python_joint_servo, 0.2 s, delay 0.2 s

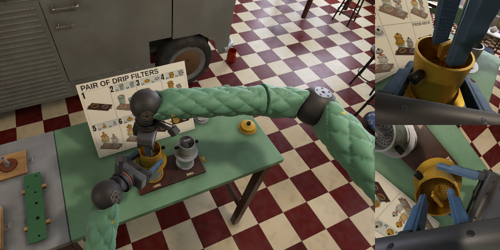R joints 86 1 -86 87 -95 94 -164, 690 288 192, 0 0 -100, -94 34 0, 33. L joints 1 34 4 124 -105 53 -30, 689 290 137, 67 -70 -26, -72 -69 1, 72. Torso joints 680. Base. Camera 178 324 945, 60 -19 -78, -23 -97 5
right.servo_j([1.502, 0.011, -1.497, 1.521, -1.652, 1.637, -2.856])
right.gripper.move(0.033)
left.servo_j([0.020, 0.596, 0.069, 2.173, -1.833, 0.930, -0.526])
left.gripper.move(0.072)
torso.move(0.680)
base.move(0.000, 0.000, 0.000)

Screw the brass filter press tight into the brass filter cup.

right.servo_j([1.503, 0.012, -1.497, 1.521, -1.651, 1.638, -2.857])
right.gripper.move(0.001)
left.servo_j([0.021, 0.597, 0.068, 2.173, -1.835, 0.933, -0.522])
left.gripper.move(0.058)
